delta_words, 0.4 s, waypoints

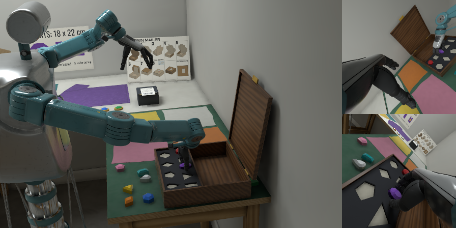R 16 822 1356, 0 100 0, -17 0 98, 36, tips 16 20 124, 21 71 125, 4 71 125. L -169 503 1626, 0 100 0, -100 0 0, 96, tips 15 12 123, 21 -106 124, 4 -106 125. Base. Camera 899, -2 41 91, 100 5 0

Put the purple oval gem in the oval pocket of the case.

R down 2 near 1 tipaway 0 close 16t500511499i500494499m500496499 L right 0 B500500500
